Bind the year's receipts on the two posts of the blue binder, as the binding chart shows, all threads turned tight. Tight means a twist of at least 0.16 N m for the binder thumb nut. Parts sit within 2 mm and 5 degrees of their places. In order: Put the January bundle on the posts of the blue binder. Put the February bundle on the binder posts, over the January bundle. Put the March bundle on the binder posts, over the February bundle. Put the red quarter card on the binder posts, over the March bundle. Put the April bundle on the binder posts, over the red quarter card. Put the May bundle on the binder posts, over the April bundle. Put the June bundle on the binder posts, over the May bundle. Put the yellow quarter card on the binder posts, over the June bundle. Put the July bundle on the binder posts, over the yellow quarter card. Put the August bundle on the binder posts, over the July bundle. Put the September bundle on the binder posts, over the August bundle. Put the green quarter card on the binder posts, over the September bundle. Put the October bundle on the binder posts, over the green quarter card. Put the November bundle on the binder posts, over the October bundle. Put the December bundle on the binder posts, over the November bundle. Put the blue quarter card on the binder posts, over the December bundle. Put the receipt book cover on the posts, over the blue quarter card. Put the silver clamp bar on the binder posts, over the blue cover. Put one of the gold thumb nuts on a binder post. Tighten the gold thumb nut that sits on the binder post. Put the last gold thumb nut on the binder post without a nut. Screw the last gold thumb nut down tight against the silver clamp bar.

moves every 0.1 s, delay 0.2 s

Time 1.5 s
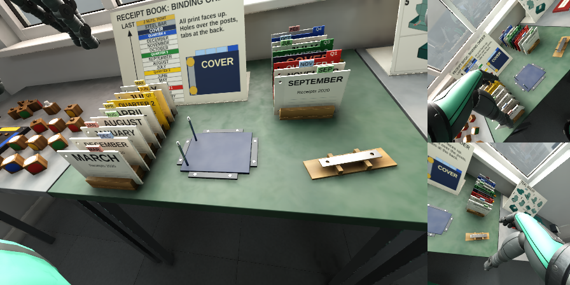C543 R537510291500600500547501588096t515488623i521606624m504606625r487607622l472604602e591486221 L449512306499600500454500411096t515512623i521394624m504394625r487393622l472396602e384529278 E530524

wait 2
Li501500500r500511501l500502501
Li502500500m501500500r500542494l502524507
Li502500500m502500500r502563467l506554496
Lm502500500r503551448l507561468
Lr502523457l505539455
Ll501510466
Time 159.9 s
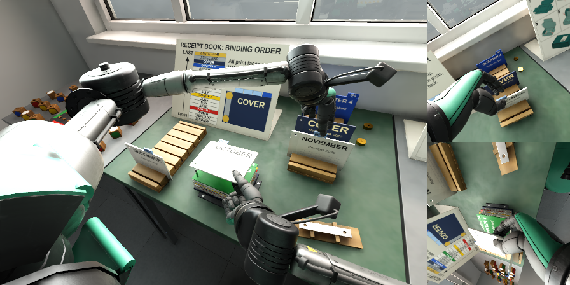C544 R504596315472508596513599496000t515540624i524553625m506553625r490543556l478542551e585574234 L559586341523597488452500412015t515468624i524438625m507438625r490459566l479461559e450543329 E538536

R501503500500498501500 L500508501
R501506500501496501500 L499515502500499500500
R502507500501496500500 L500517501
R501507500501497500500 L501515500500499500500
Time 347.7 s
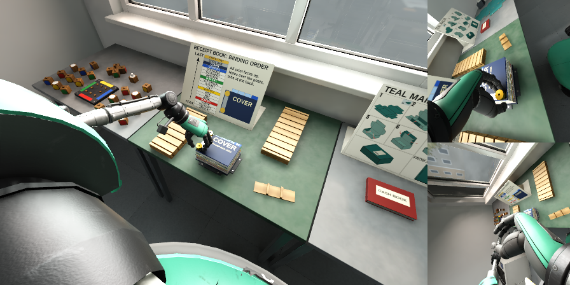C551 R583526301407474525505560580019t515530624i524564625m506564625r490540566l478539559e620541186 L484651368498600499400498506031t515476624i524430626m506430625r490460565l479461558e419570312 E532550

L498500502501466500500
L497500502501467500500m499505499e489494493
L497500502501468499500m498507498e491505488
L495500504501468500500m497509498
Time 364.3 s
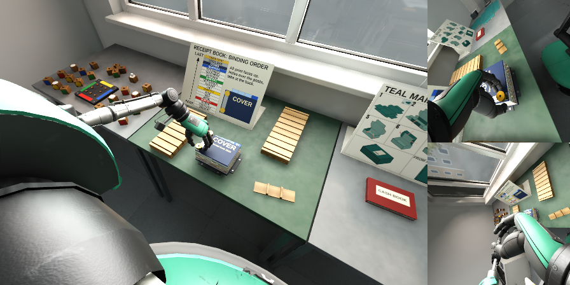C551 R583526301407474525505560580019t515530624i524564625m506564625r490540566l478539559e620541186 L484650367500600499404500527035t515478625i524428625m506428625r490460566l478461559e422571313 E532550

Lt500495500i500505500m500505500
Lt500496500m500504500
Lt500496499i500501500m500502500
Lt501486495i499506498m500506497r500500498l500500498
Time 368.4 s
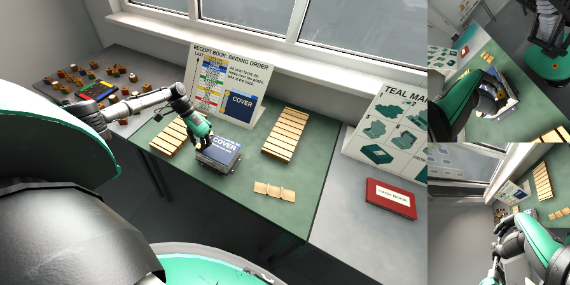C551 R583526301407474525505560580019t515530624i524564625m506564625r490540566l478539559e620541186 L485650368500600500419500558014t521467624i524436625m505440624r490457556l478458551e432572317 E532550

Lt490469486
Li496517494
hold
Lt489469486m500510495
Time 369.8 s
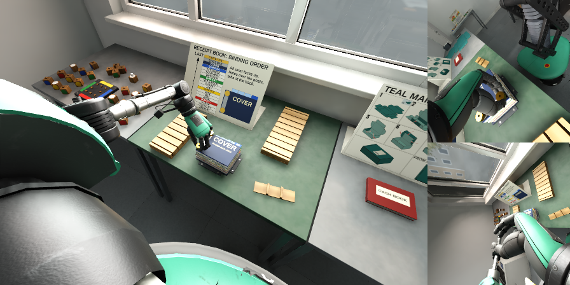C551 R583526301407474525505560580019t515530624i524564625m506564625r490540566l478539559e620541186 L485650367500600500429500570016t517468624i523438625m507437625r490457556l478458551e437572319 E532550

L500498500500515501500
Lt490464481i498518493
Lm500518491
hold
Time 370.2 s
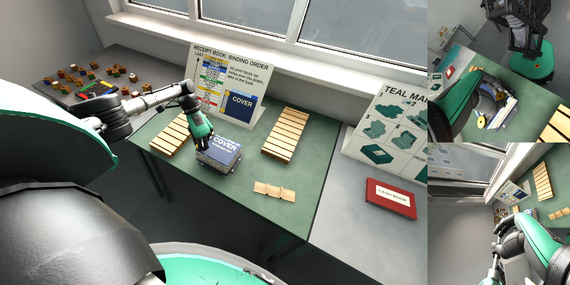C551 R583526301407474525505560580019t515530624i524564625m506564625r490540566l478539559e620541186 L484650367500600499445500583015t519467624i523438625m506437625r490457556l478458551e443571321 E532550

Li497515494m500519491
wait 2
L501498500501497500500t488470486i497511496m500515494
L501498500501493500500t495479492i498508497m500510496
L501498500500493500500t496493498i499503499m500504499
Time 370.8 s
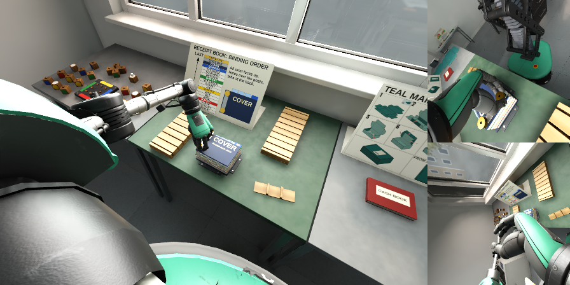C551 R583526301407474525505560580019t515530624i524564625m506564625r490540566l478539559e620541186 L484650367499600499446500584014t519467624i525440624m506437625r490457556l478458551e444571321 E532550

L501499500500494500500t501500500i501500500m500501500
L501499500500496500500t501501500i500499500m500499500
L500499500500497500500i500499500
Lt499501499i499498499m500498499
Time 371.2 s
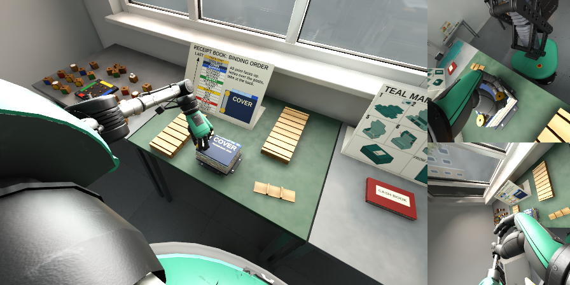C551 R583526301407474525505560580019t515530624i524564625m506564625r490540566l478539559e620541186 L484650367499600500437500578017t519469624i525438625m506436626r490457556l478458551e441571320 E532550

Lt498505499i500495499m500495499r500500501l500500501
Lt497508499i499491500m500492499r500500503l500500503
Lt496507500m500495500r500501503l500501503
Li499496501r500502507l501502505
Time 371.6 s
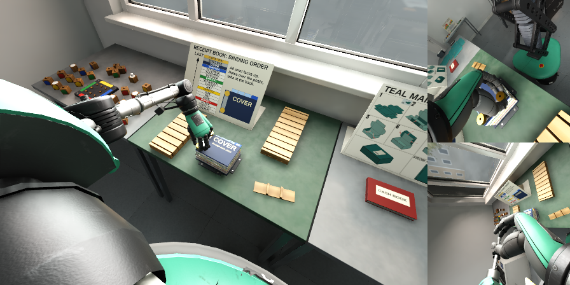C551 R583526301407474525505560580019t515530624i524564625m506564625r490540566l478539559e620541186 L484650367499600500435500576023t519471624i525435624m506433625r490457556l478458551e440571320 E532550

Lt498502501m500499501
Lt500503501i500498501m500498501r500500504l500500503
Lm500498500r500500502l500500502
L500498499t500501500r500500502
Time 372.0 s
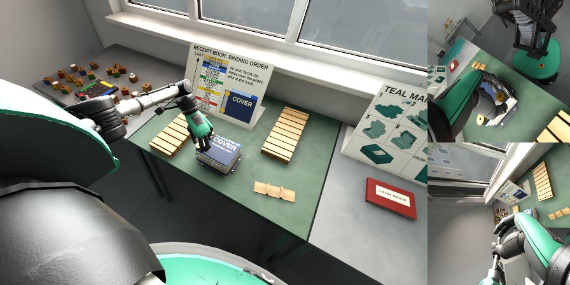C551 R583526301407474525505560580019t515530624i524564625m506564625r490540566l478539559e620541186 L484650367499600500435500576036t515478624i524428625m506428625r490459562l478460556e440571320 E532550

L500494499
L500490500l501500501e492494502
L500492500e494494502
hold
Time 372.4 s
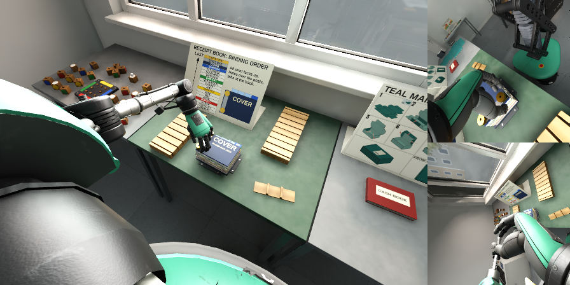C551 R583526301407474525505560580019t515530624i524564625m506564625r490540566l478539559e620541186 L484649367499600500435500576040t515480624i524426626m507426625r490460565l478460558e439571320 E532550

Ll500501501
hold
L501500501
L503503505
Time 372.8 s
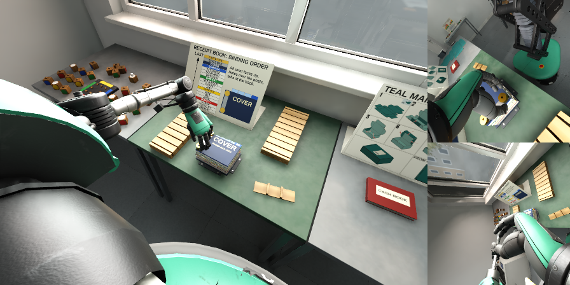C551 R583526301407474525505560580019t515530624i524564625m506564625r490540566l478539559e620541186 L484647367499600500435500576040t515480624i524426626m507426625r490460566l479461560e437570321 E532550

L505507508
L504508506
L502508503
L500508501
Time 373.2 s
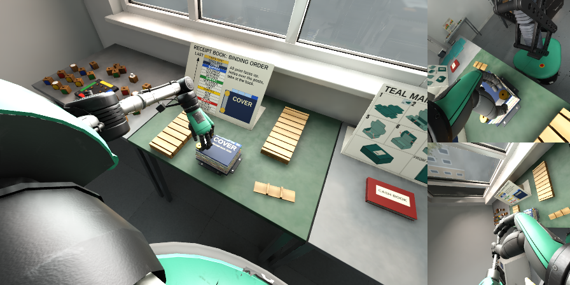C551 R583526301407474525505560580019t515530624i524564625m506564625r490540566l478539559e620541186 L486649369499600499435500576040t515480624i524426626m507426625r490460566l478461560e442570322 E532550

L500507500
L499504500
hold
hold
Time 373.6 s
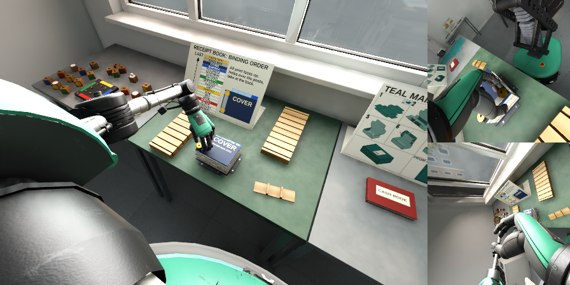C551 R583526301407474525505560580019t515530624i524564625m506564625r490540566l478539559e620541186 L486652370500600499435500576040t515480624i524426626m507426625r490460566l478461560e446571322 E532550

hold
L499486500i499500500
L497470501t500502500i499498499m500498500
L486461505i500498500
L474459508t500503500i500497500m500498500
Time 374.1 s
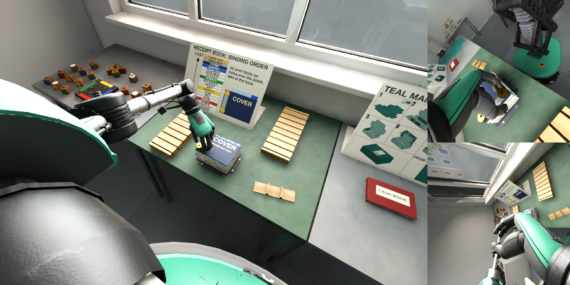C551 R583526301407474525505560580019t515530624i524564625m506564625r490540566l478539559e620541186 L486650370499600499435500576040t515480624i524426626m507426625r490460566l478461560e444570322 E532550

L466459510t500503500i500497500m500497500
L465462511t500503500i500498500
L469469510t500503500i500498500m500497500
L477477508
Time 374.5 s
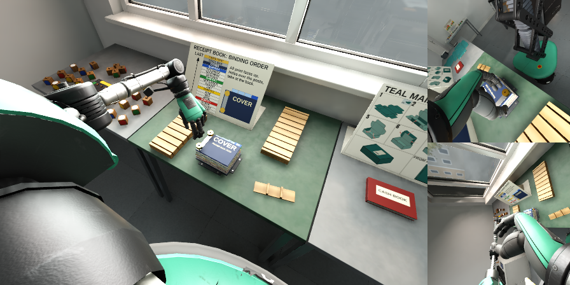C551 R583526301407474525505560580019t515530624i524564625m506564625r490540566l478539559e620541186 L478635372499600500436499577044t515483624i523423625m507424625r490460566l478461560e432564322 E532550

L487487504
L496495501
hold
hold
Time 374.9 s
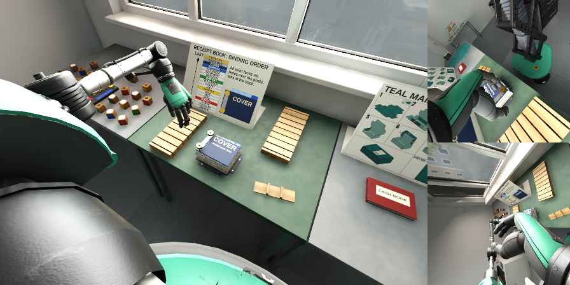C551 R583526301407474525505560580019t515530624i524564625m506564625r490540566l478539559e620541186 L466622376500600500436500577050t515486624i523421625m507420625r490460566l478461560e427560322 E532550

hold
hold
hold
hold
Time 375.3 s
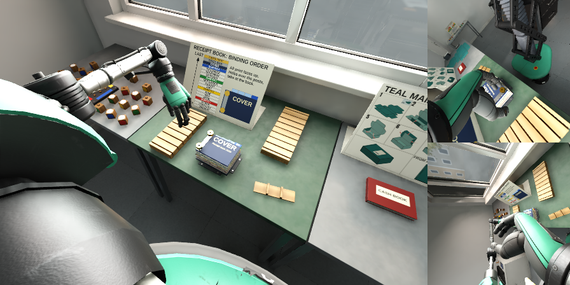C551 R583526301407474525505560580019t515530624i524564625m506564625r490540566l478539559e620541186 L466622376499600500436500577050t515486624i523421625m507420625r490460566l478461560e427560322 E532550

hold
hold
hold
hold
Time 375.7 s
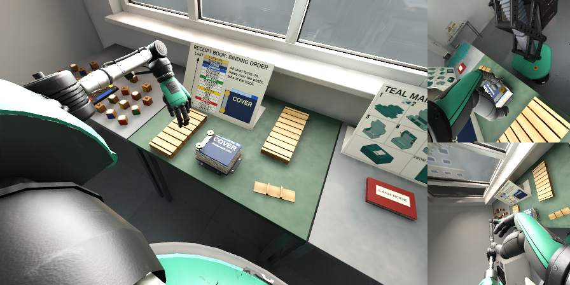C551 R583526301407474525505560580019t515530624i524564625m506564625r490540566l478539559e620541186 L466622376499600500436500577050t515486624i523421625m507420625r490460566l478461560e427560322 E532550

done
